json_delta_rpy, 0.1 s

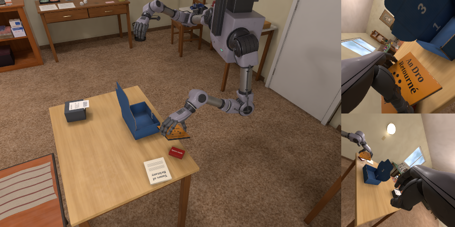R 492 -331 1107, 29 35 -89, 34 83 44, 30, tips 15 24 125, 22 69 126, 5 69 125, -13 70 121, -33 70 109. L 427 371 871, 21 30 -93, -95 -16 -27, 96, tips 15 21 118, 27 -114 118, 5 -114 122, -17 -113 119, -41 -106 101. Base. Camera 637 1200 1702, -17 -75 -64, -98 21 2

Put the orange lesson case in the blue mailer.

{"right": {"grip": 0.31}, "left": {"position": {"x": 5.8, "y": -10.7, "z": 1.2}, "rotation": {"roll": 1.0, "pitch": 0.2, "yaw": -3.9}, "index": {"index_x": 0.9, "index_y": -0.6, "index_z": -0.7}}}
